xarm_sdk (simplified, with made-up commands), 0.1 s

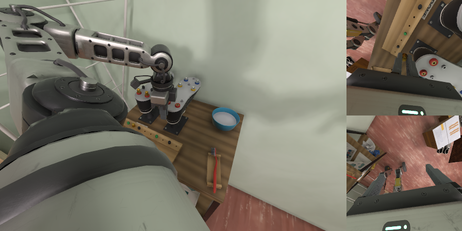R 379 -270 263, 0 0 -100, 0 -100 0, 110. L 260 413 163, 0 0 -100, 70 71 0, 12. Base. Head 58 44. Camera 84 70 529, 38 61 -70, 85 -53 0
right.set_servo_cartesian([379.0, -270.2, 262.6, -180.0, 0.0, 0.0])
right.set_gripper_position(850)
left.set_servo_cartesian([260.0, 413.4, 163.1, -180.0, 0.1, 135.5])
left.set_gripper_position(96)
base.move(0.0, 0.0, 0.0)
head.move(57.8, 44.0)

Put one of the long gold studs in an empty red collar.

right.set_servo_cartesian([378.9, -270.2, 262.6, -180.0, 0.0, 0.0])
left.set_servo_cartesian([264.6, 415.2, 173.1, -180.0, 0.1, 157.0])
left.set_gripper_position(0)
base.move(-0.2, 0.1, 0.0)
